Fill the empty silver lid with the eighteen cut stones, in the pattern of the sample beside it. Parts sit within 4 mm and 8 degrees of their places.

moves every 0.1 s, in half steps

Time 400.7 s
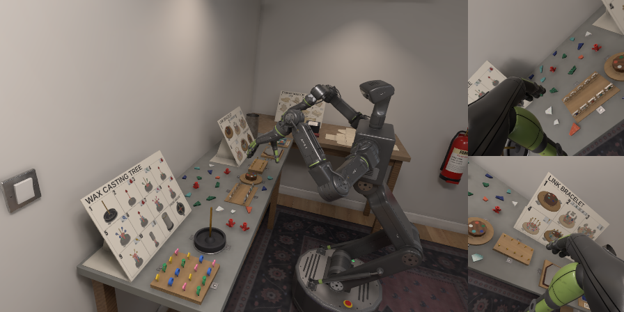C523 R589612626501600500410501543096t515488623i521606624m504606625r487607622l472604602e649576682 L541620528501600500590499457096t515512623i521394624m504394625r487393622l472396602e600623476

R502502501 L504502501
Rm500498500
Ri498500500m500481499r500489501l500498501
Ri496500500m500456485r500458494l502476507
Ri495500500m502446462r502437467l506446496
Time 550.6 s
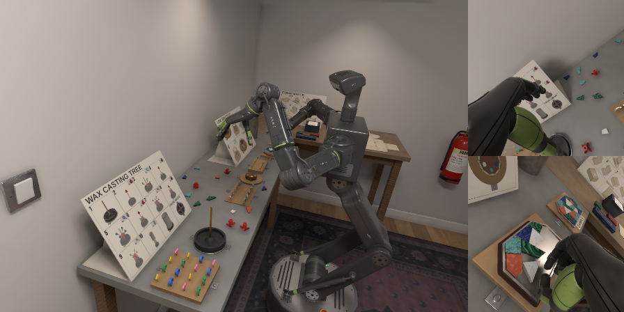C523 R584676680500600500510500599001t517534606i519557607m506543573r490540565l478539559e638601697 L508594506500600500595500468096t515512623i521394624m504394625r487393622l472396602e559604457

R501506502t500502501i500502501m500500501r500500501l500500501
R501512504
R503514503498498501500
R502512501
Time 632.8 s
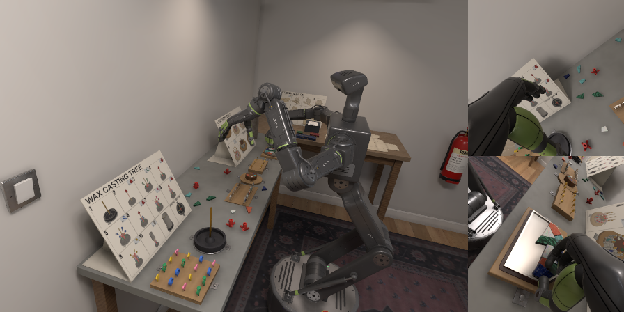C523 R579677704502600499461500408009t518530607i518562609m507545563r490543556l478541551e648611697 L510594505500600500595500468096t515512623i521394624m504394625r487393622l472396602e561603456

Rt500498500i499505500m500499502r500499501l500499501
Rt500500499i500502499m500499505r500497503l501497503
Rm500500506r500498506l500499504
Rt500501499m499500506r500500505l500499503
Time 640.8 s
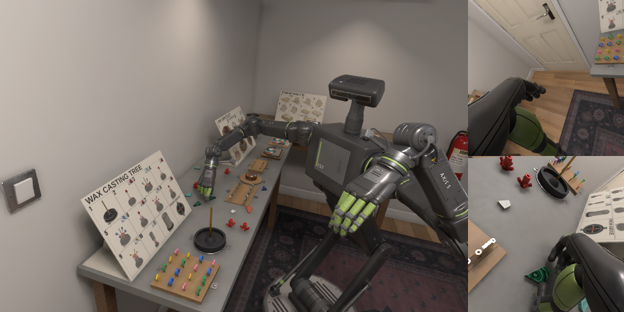C523 R485682539500600500484500401023t516521606i516573608m506544574r490540566l479539560e535614616 L576594386500600500589500545096t515512623i521394624m504394625r487393622l472396602e647603388

R501512502500500500500
R502512499
R502512499
R501512502
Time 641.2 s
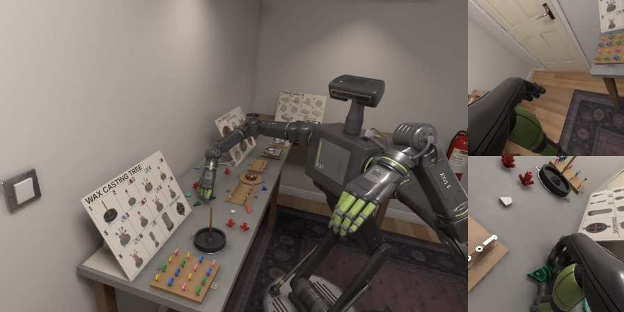C523 R485685539500600500484500401023t516521606i516573608m506544574r490540566l479539560e534615616 L576594386500600500589500545096t515512623i521394624m504394625r487393622l472396602e647603388

R501510502e494494495
R502500501e500500500
R502500501e503500503
Re498498499
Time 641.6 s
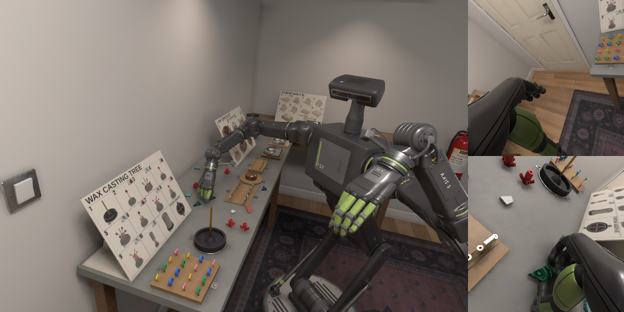C523 R485685539500600500484500401023t516521606i516573608m506544574r490540566l479539560e534615616 L576594386500600500589500545096t515512623i521394624m504394625r487393622l472396602e647603388

hold
hold
hold
R501498504
R499494504t501505500i501495500
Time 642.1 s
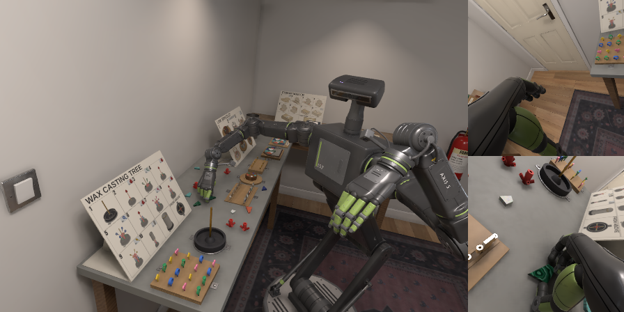C523 R485685540500600500484500401023t516521606i516573608m506544574r490540566l479539560e534615616 L576594386500600500589500545096t515512623i521394624m504394625r487393622l472396602e647604388

R499494502
R501498502i501495500
Rt500502500i500495500
Ri500495500
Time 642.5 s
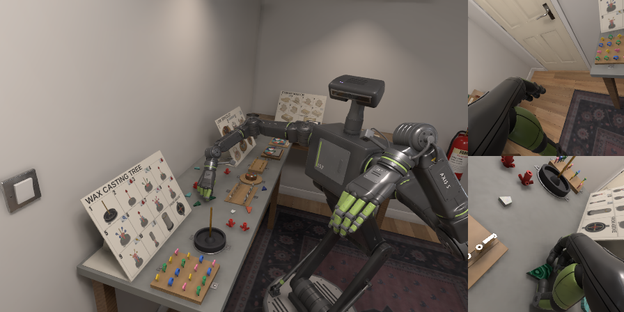C523 R484684540500600500484500401015t517526606i517567608m506544574r490540566l479539560e534614616 L576594386500600500589500545096t515512623i521394624m504394625r487393622l472396602e647604388

Rt500499500i500499500
Rt500500499i501498499m500500499r500500499l500500499
Rt500502499i501497498m500500497r500500497l500500497
hold
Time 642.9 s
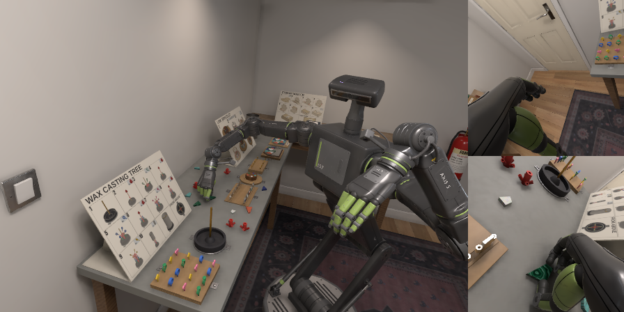C523 R484684540500600500484500401015t517525606i518566608m506544573r490540565l479539558e534614616 L576594386500600500589500545096t515512623i521394624m504394625r487393622l472396602e647604388

Rt500504499i500495499m500500497r500500497l501500497
Rm500500497r500500497
Rt500503499m500500497r500500497l501501498
Ri501495498m500500497r500500497l500500498
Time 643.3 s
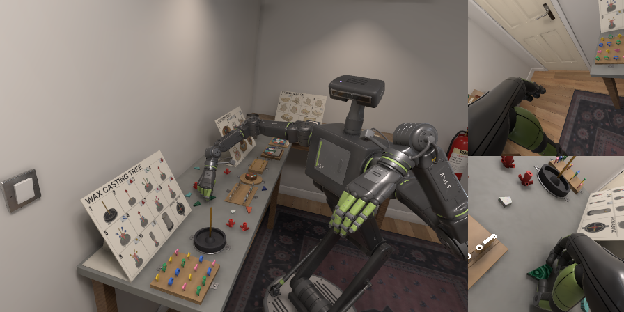C523 R484684540500600500484500401014t517526607i517566608m506544569r490540561l479539555e534614616 L576594386500600500589500545096t515512623i521394624m504394625r487393622l472396602e647604388

R501500502t500504498i501494497m500500497l500501498
R501484502500498500500t500507497i501491496m500500497r500501498l500501498
R502460501500494500500m500500497
R510430499500480500500r499501498l500501498
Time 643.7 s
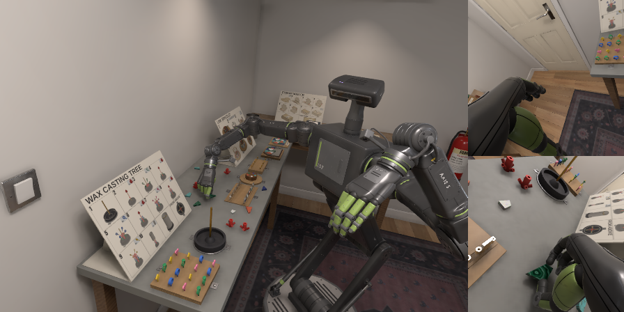C523 R484680540500600500487500401014t517526607i517566608m506544565r491541558l479541553e535613617 L576594386500600500589500545096t515512623i521394624m504394625r487393622l472396602e647604388

R520416498500468500500m500501498
R548438494500462500500
R574470491500462500500r500501499
R569490493502472499500
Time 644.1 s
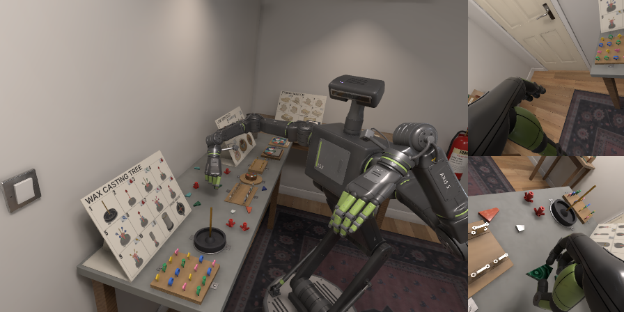C523 R494666539499600500513500401015t517526607i517566608m506545563r490542557l478541551e536610619 L576594386500600500589500545096t515512623i521394624m504394625r487393622l472396602e647604388

R549500496502482499500
R526502497499490498500
hold
hold
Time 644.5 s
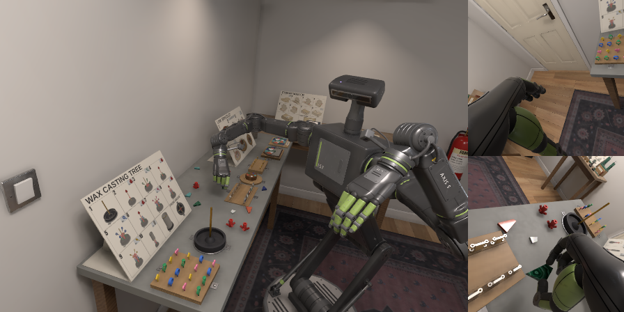C523 R501666538500600500522500402015t517526607i517566608m506545563r490542556l478541551e537610620 L576594386500600500589500545096t515512623i521394624m504394625r487393622l472396602e647604388

hold
hold
B499497494
B496491484
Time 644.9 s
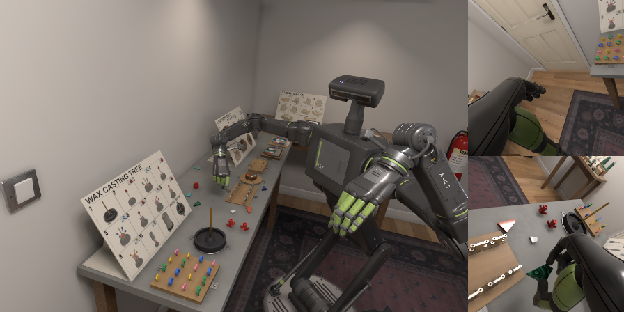C523 R501666539500600500521500402015t517526607i517566608m506545563r490542556l478541551e538610621 L575594386500600500589500545096t515512623i521394624m504394625r487393622l472396602e646604388

B493485472
B491479462
B488474452
B486470444
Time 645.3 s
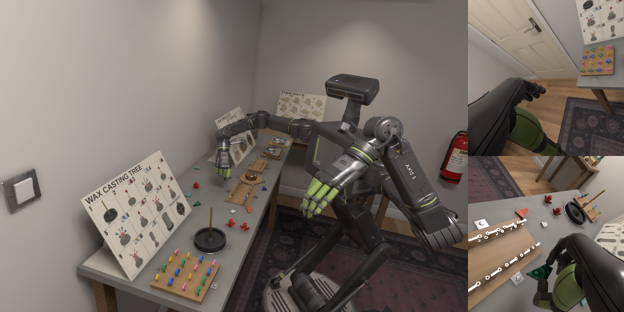C523 R503666563500600500510500401015t517526607i517566608m506545563r490542556l478541551e549610640 L560594403500600500594500534096t515512623i521394624m504394625r487393622l472396602e631603397

B484466436
B481463430
B480461427
B480459424
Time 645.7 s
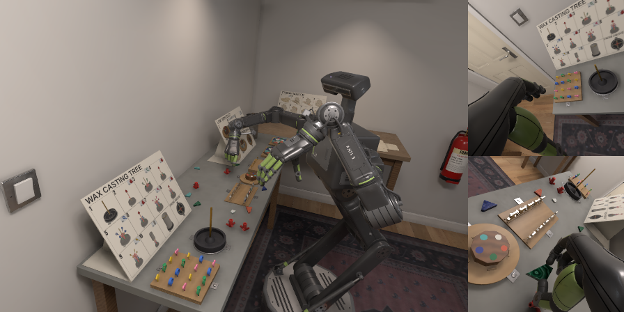C523 R515666606501600500489500401015t517526607i517566608m506545563r490542556l478541551e576610671 L537594438500600500599500514096t515512623i521394624m504394625r487393622l472396602e605604417

B480459423
B480460424
B481462427
R503500495 B482463432
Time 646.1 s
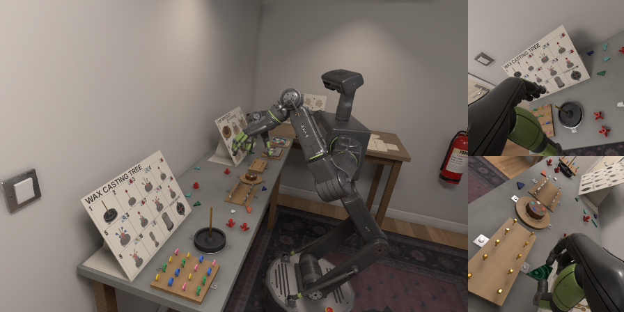C523 R539666651500600499466500406015t517526607i517566608m506545563r490542556l478541551e614610699 L521594482500600500600500490096t515512623i521394624m504394625r487393622l472396602e583604445

B484466437
B485470444
Ri502492497r500501499 B488475452
B491479462
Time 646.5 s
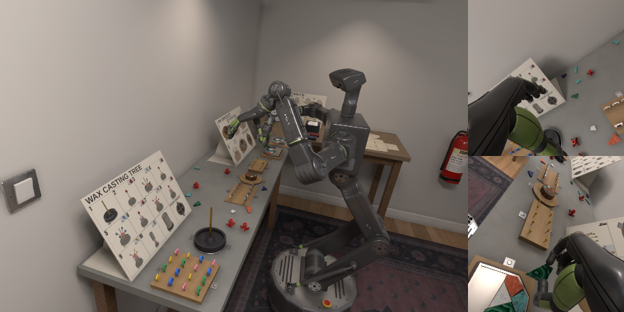C523 R565666679500600500450499413015t517526607i517566608m506545563r490542556l478541551e645610714 L519593516499600500596501473096t515512623i521394624m504394625r487393622l472396602e571604469

B494486473
B496492484
hold
Rt500505497
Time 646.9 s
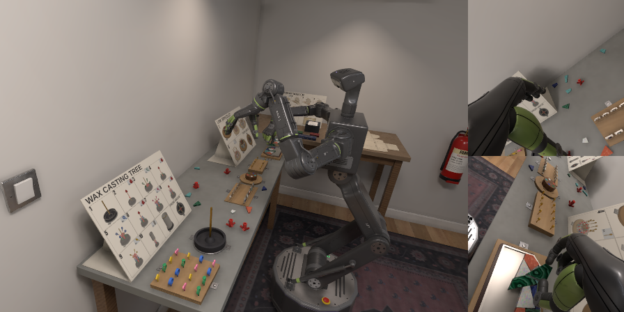C523 R572666687500600500445500416014t517526607i518566609m506545563r490543556l478541551e656610718 L516594527500600500595500468096t515512623i521394624m504394625r487393622l472396602e567604477

hold
Ri500493496
Ri500493497
hold
